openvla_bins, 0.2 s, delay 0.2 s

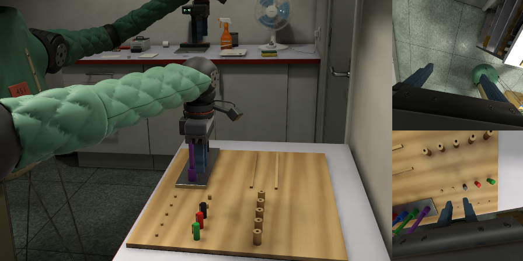R 12 79 1024, 4 94 34, -19 34 -92, 26. L 26 -388 1785, 4 94 33, -18 34 -93, 110. Base. Camera 555, -4 -94 -34

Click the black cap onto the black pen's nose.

129 143 130 128 127 127 59 128 128 128 128 128 128 255 128 128 128
